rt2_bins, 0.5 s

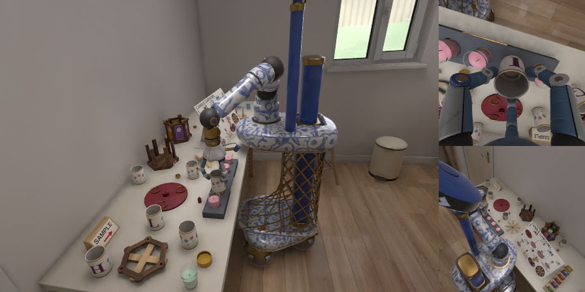R 249 500 937, -2 -2 -100, 27 96 -2, 53, tips 0 -35 146, 29 17 146, -30 17 146. Base. Camera 45 1293 1491, 20 -87 -46, -98 -18 -8

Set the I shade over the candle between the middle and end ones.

0 128 128 113 128 128 128 187 128 128 128 128 128 128 128 128 128 128 128 128
